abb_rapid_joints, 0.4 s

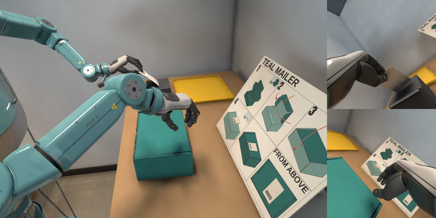R joints 52 22 -48 84 28 -57 38, 629 -98 156, 18 21 -96, 96 16 22, 23, tips 15 28 124, 21 66 125, 5 66 125. L joints 53 66 -93 99 -60 -59 138, 554 373 152, 83 4 -56, -56 -3 -83, 0, tips 15 -42 123, 21 -53 124, 4 -53 125. Torso joints 354. Base. Camera 516 -589 512, 11 85 -52, 98 -19 -9
T_ROB_R: MoveAbsJ [52.0,22.3,-47.5,84.2,27.8,-56.8,37.6], vmax, fine, tool0;
T_ROB_R: g_MoveTo 23.2;
T_ROB_R: Set_thumb [15.3,27.5,124.3];
T_ROB_R: Set_index [21.4,65.9,125.0];
T_ROB_R: Set_middle [4.6,65.5,125.4];
T_ROB_L: MoveAbsJ [52.8,66.2,-93.0,99.5,-60.3,-58.7,137.5], vmax, fine, tool0;
T_ROB_L: g_MoveTo 0.0;
T_ROB_L: Set_thumb [15.1,-42.0,123.2];
T_ROB_L: Set_index [21.0,-52.5,124.3];
T_ROB_L: Set_middle [4.1,-52.7,124.8];
Set_torso [354.5];
Set_base [0.0,0.0,0.0];

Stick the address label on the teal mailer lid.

T_ROB_R: MoveAbsJ [52.1,22.3,-47.5,84.1,27.8,-56.8,37.5], vmax, fine, tool0;
T_ROB_R: Set_thumb [15.1,27.6,124.4];
T_ROB_R: Set_index [21.4,65.5,125.2];
T_ROB_R: Set_middle [4.6,65.3,124.6];
T_ROB_L: MoveAbsJ [54.7,63.4,-90.6,110.1,-53.6,-63.4,122.9], vmax, fine, tool0;
T_ROB_L: Set_thumb [16.2,-52.9,119.1];
T_ROB_L: Set_index [20.3,-44.8,120.9];
T_ROB_L: Set_middle [4.5,-48.3,122.3];
